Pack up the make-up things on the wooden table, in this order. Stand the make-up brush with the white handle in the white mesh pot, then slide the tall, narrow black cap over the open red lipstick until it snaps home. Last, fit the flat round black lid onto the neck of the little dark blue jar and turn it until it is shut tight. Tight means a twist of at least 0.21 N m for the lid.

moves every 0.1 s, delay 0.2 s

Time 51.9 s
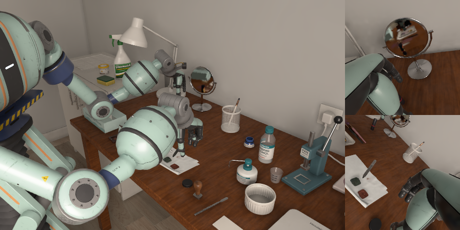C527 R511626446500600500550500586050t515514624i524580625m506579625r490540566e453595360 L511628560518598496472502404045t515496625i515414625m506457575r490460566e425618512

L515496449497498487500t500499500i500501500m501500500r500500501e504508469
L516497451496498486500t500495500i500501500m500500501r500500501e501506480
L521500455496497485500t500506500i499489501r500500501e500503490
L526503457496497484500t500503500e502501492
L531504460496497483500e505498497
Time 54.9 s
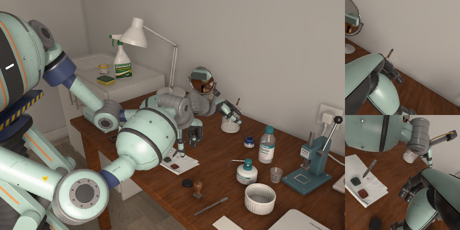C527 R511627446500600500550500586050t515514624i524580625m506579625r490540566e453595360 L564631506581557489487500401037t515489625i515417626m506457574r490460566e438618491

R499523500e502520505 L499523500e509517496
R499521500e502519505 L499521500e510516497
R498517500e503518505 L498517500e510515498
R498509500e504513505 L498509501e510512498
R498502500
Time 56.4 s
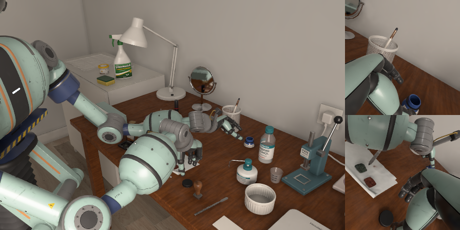C527 R511646446500600500550500586050t515514624i524580625m506579625r490540566e452611360 L567649505581557489487500401037t515489625i515417626m506457574r490460566e439632491

R498521500 L510513499499500500500
R498516500 L508510498
R498511500 L505508499
R498509500 L504506499
R498506500 L502504499
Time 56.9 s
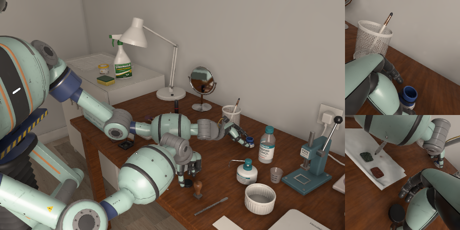C527 R511658447500600499550501587050t515514624i524580625m506579625r490540566e449615362 L574657504581557489487499401037t515489625i515417626m506457574r490460566e446627490

R498503500 L500501500
R498502499 L498500501
L498498501
Rm501501500
hold
R498502499
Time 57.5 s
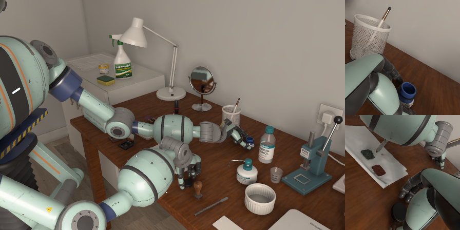C527 R511660447500600500550500587050t515514624i524579625m506579625r490540566e448616362 L576659504581557489487499401037t515489625i515417626m506457574r490460566e449625488

hold
L498499500
hold
L498499500
Rm499501500
hold
Ri501500500
Rt500504500i500497500m500496500 Lt500496500i500503500
Rt500505500i500495500m500495500 Lt500494500i500504500
Rt500505500
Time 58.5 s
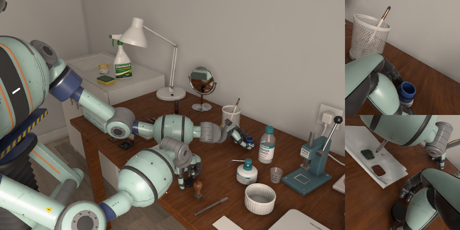C527 R511660447500600500550500587050t515514624i524579625m506580625r490540566e448617362 L576659504581557489487499401037t515489625i515417626m506457574r490460566e449625488

Rt500504500i500495500m500495500 Lt500496500i500505500
Rt500504500i500495500m500495500 Lt500496500i500505500
Ri500495500m500495500 Li500506500
Rt500503500i500495500m500495500 Lt500496500i500506500
Rt500503500i500495500m500495500 Lt500496500i500507500
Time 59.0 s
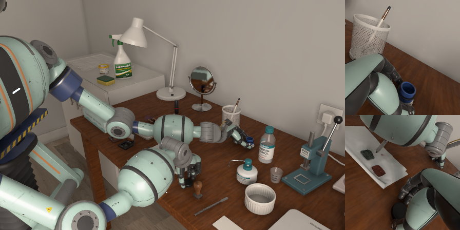C527 R511660447500600500550500587038t515521624i524577625m506572625r490540566e448617362 L576659504581557489487499401027t515482625i515424626m506457574r490460566e449625488

Rt500504500i500495500m500495500 Lt500496500i500507500
Rt500499500i500494500m500501500 Lt499500500i500502500
Ri500494500 Lt500495499i500506498m500500499r500500499
Ri500493500 Lt500490498i501510497m500500497r500500497
Ri500493500 Lt501488497i501511497
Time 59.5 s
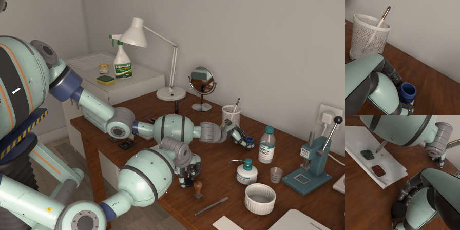C527 R511660447500600500550499587034t515522625i524573626m506569626r490540566e448617362 L576659504581557489487499401022t515480625i515429626m506457574r490460566e449625488

Ri500492499 Li501511498m500500497r500500497
Ri499492499 Lt500488498m500500497r500500497
Ri499492499 Lm500500497
Lm500500497r500500497
Rt500505499i500498499m500498499 Lt501488498i502512497m500500497r500500497
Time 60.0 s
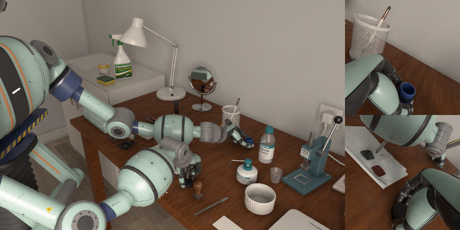C527 R511660448500600500550500587032t515521624i524566626m506570625r490540566e448617362 L576659504581557489487499401020t515478624i515431626m506456570r490460562e449625488

Rt500510499i499497499m500496499r500500498 Lm500500497
Rt501514497i499495498m500494498r500500497 Lm500500497r500499497
R498501498t501512498 L498497500
R498499498i499493499m500494499r500500497 L498495500m500499498
R499493499i499492498r500500497 L498490499m500499498r500499499
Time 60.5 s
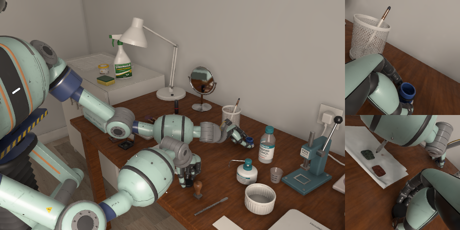C527 R511660447500600500550500587028t515524624i524565625m506568625r490540564e448617362 L576659504581557489487499401019t515478624i516431625m506456565r490459557e449625488

R499484499t501509499i499493499m500495499 L498482500
R498473500t501508499i499495499m500497499r500500497 L495476499500501500500
R498466500 L490473496500502500500
R497464499500499500500r500501497 L480478490500505500500
R495468495500497500500 L469484483500508500500e478515509
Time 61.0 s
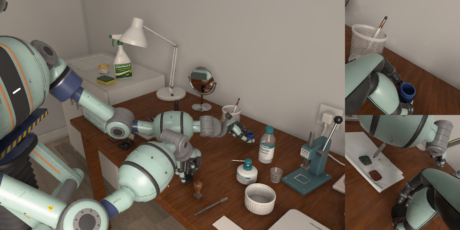C527 R511652447500600500550500587028t515523625i524564626m506568625r490540560e449615361 L575652504581557488486499401020t515478624i516431625m506455563r490458556e448626489

R492476489500493500500 L458492478500511500500e469519513
R488486484500489500500r500501499 L454494476500513500500e465519514
R485492480500487500500 L452496474500513500500e464516515
R484494478500487501500 L452497474500513500500
R484494478500487501500 L452498473499514500500
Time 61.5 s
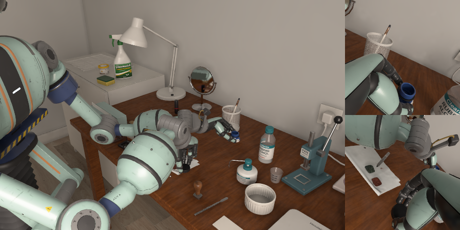C527 R507639442500600500539500592028t515523625i524564626m506568625r490542557e452610356 L556646493578558474469500405020t515478624i516431625m506455563r490458556e431636496

R484495478500486501500 L453498473499514500500
R484496478500486500500 L457499472500513500500e474504513
R484496478500486500500 L463501470500512500500e480502510
R484496478500486501500 L467503468499512500500e485501506
R485495479500486501500 L469503466499512500500e487501503
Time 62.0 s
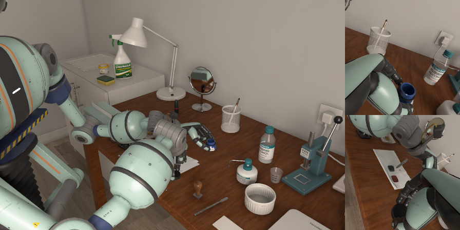C527 R499637430501600500514500599028t515523625i524564626m506568625r490542557e450611345 L532645478569558457447500415020t515478624i516431625m506455563r490458556e410642505

R487496484499487501500i500496499r500501499 L470503466500512500500e490501501
R491497492499487500500 L471503466500512500500e492500501
R497497504500488500500 L471503467500511500500e493500501
R503498515500489500500 L471503467500511500500e494500501
R506499522499489500500 L473505470499511500500
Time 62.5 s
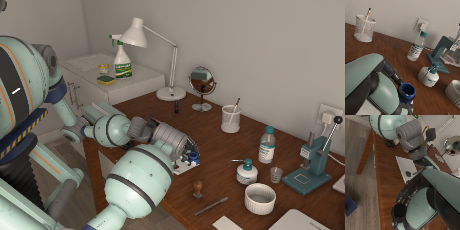C527 R493635422501600500489500599028t515523625i524564626m506568625r490543556e449609338 L516647459558558443430500429020t515478624i516431625m506455563r490458556e399642508

R508499525499489500500 L477509474499509500500
R508499525500489500500t502510498m500496499 L484514482500506500500
R507499525500489500500t502511497i499495498m500496498 L491518491500504500500
R508499524500490500500t502512497i499494498m500495498 L496519497
R508500524500490500500e511481537 L498516499
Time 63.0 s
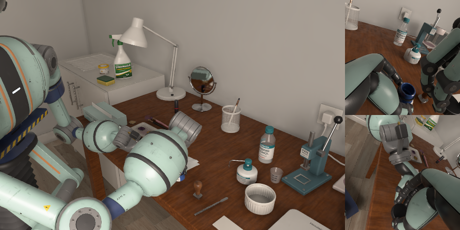C527 R498635434500600500468500595028t515523625i524564626m506568625r490543556e455605351 L504652446549558434420500440020t515478624i516431625m506455563r490458556e392643508

R506503521500491500500t500511498i499493499m500495499e510478532 L498511500
R504507516500493499500t499504500i499497500m500497500e508481526 L499506500t502488498r500499500
R502513509500496499500t498493502i500503501m500502502r500497510e505487519 L499503500
R500519504t499495502i501501501m500500502e503493513 L499501500
R499517500t499499502i501498501m500498501e502495508
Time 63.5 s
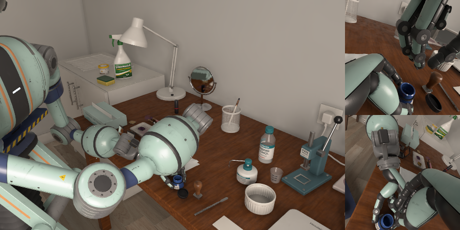C527 R502638445500600499454500589009t516535622i523557624m506562624r490543556e460596366 L504659445548558434419499441020t516478624i516431625m506455563r490457556e389643507

Rt500503501m500496500r500500503
Rt500505500i500495500m500495500
Rt500506500i500495500m500495500
Rt500505500i500495500m500495500
Rt500504500i500496500m500495500 L499499500
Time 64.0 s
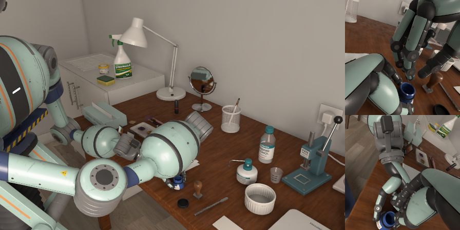C527 R502644446500600499453500588008t515534624i524555625m506559625r490540566e461595367 L504659445548558434419499441020t516478624i516431625m506455563r490457556e389643507

R498498498500501500500t500505500m500495500 L499498500
R499494496500505500500t500505500m500495500e503493498 L498496501
R499488493500510500500t500505500m500497500e504490487 L496494502
R500481488500518499500t500504499i499497499m500498499e503493476 L494493504
R500479484501524499500t501508497i498495498m500496498r500500498e500497469 L491493508
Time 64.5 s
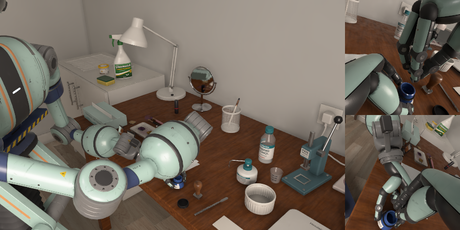C527 R502642445500600499458500591000t515541625i524551626m506551626r490540566e461594364 L504658446548557434419499441020t516478624i516431625m506455563r490457556e389643507

R501482482501528499500t500504498i499497499m500498499r500500497 L485494513
R500488482500529500500m500498499r500500497 L481497516
R499493482500529500500r500500497e492507475 L481500517
R500495482500529500500r500501498 L483503515
R501495482501530500500r500501498 L488507510
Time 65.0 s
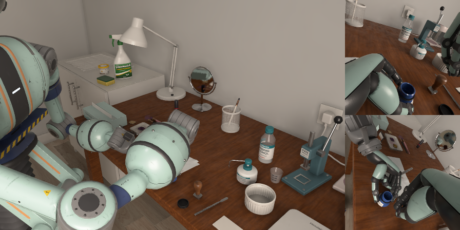C527 R503634436500600500503500600000t515541624i524550626m506550625r490540563e460592346 L497656452548558434419499441020t516478624i516431625m506455563r490457556e383640512

R500496482501529500500 L493509505
R499496483500528500500 L496507503
R500496486500524500500 L497505502
R500496491500517500500
R499498494500510500500
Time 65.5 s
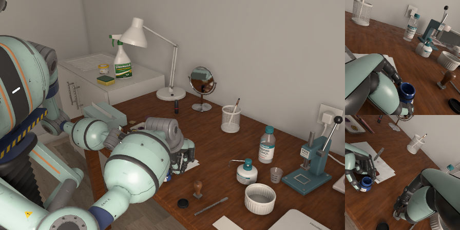C527 R504632426500600500553500584000t515541624i524550625m506550625r490541561e455594333 L493659456548558434419500441020t516478624i516431625m506455563r490457556e377638516

R498499498500505500500
hold
hold
hold
Ri499499499
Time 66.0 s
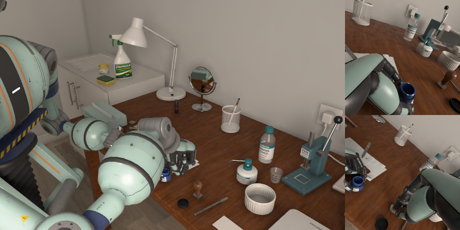C527 R504631424500600500565500576000t515541624i524550625m506550625r490541561e454595331 L493659456548558434419500441020t516478625i516432625m506455563r490457556e376638515

Rt500495501i501509502m499495495
Rt500480503i500528504m498488481r500500501
Rt498461502i495545501m499488463r500499503 Lt500488497i500510497
Rt498457499i493543497m500497458r500499505
Rt501467497i494528495m501505470
Rt502480496i495514496m501505486
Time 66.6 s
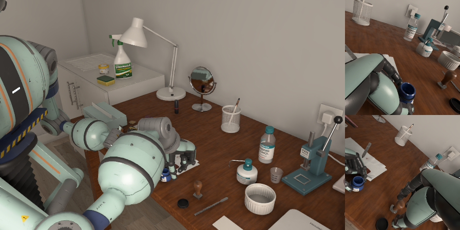C527 R504631424500600500565500576030t514515627i522585629m504537596r490541563e454595331 L493659456548558434419500441020t516478624i515431625m506455563r490457556e376638515

Rm501503496
hold
hold
Re504493501
Re507484499
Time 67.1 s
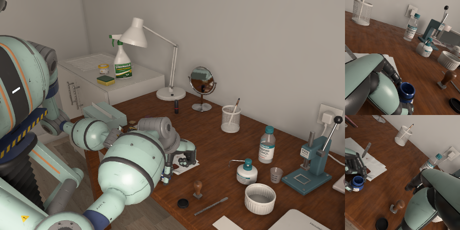C527 R504631424500600500564500576071t515488623i515606624m506544575r490540566e454595331 L493659456548558434419500441020t516478624i515431625m506455563r490457556e376638515

R499499499e508478498
Re507477498
Re507477500
R499500500501502500500t500503501i500497501
R499501499503504500500t500507502i500493502e500499499
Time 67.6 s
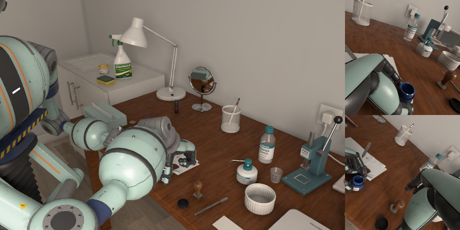C527 R504631424500600500564500576072t515488623i515606624m506544575r490540566e457586329 L493659456548558434419500441020t516478624i515431625m506455563r490457556e376638516

R498503498507509500500t500510501i500490501
R498505496512515500500t500511501i500489501
R497507496515519500500t500510500i500490500
R497508496516521500500t499510500i499490500 Lt499488498i502511498
R497509497517522500500t499510500i499489500
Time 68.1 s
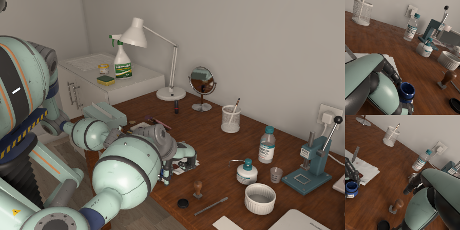C527 R504633423501599513577491564054t516500625i515593626m506544575r490540566e455587325 L493659456548558434419500441020t516478624i515431625m506455563r490457556e376638516

R497509497517522500500t500510500i500491500
R496509497516522500500i500496500
R496509496516522500500t500501500i500497500
R496509497517522500500t500502500e476534506
R497509498517522500500t500500499i501497500m500500499e476533509
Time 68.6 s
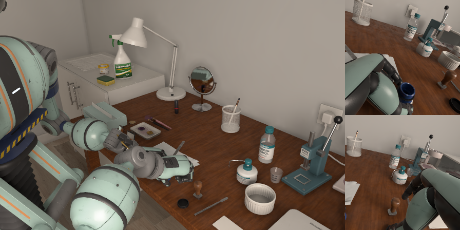C527 R504638422512591540595478523035t515513625i515581626m506544575r490540566e443605321 L493659456548558434419500441020t515478624i516431625m506455563r490457556e376638516

R497509498517522500500t500506499i501493499m500500498r500500499
R496509498516522499500t500501500i500500499m500499500r500500501
R496510499516522499500i500502500
R497513501516522500500m500500501r500500501
R499515502516522500500e476527530
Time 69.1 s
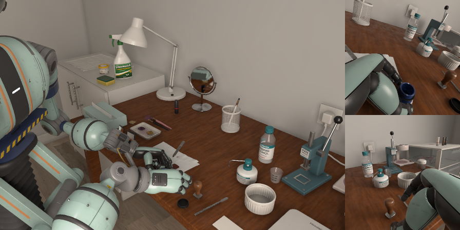C527 R503642421532575558594478475029t515515624i515576625m506543574r490540566e427625326 L493659456548558434419500441020t515478624i516431625m506455563r490457556e376638516

R499516503517522499500e477524533
R500516503516522499500e478521535
R499516504515520500500e484516534
R499512504512516500500e493509526
R500508502508511500500e498504518
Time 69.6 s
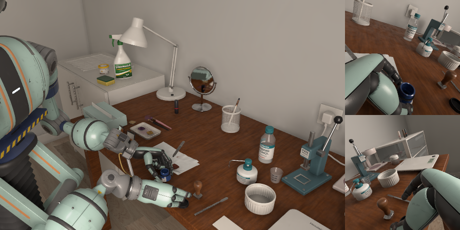C527 R504650422557557560576492435032t515514625i515579625m506544574r490540566e412640341 L493659456548558434419500441020t515478624i516431625m506455563r490457556e376638516

R500503501505506500500e501501512
R499501501502503500500 Lt502488498
hold
hold
hold
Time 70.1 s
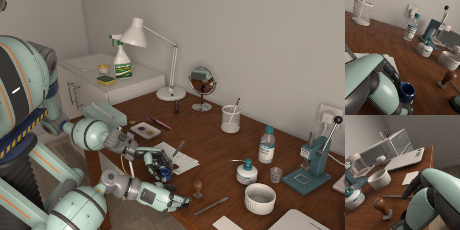C527 R505653423565550557565501424032t515514625i515579625m506544574r490540566e408643349 L493659456548558434419500441020t515478624i516431625m506455563r490457556e376638516

hold
hold
R500499500
hold
R500499500
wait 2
R499502499
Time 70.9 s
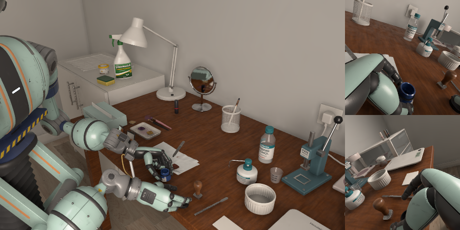C527 R505653423565550557566500424032t515514625i515579625m506544574r490540566e408643350 L493659456548558434419500441020t516478624i516431625m506455563r490457556e376638516

R500505498
R500509497
R500511497
R500510498
R499509499
R499508500e506498500
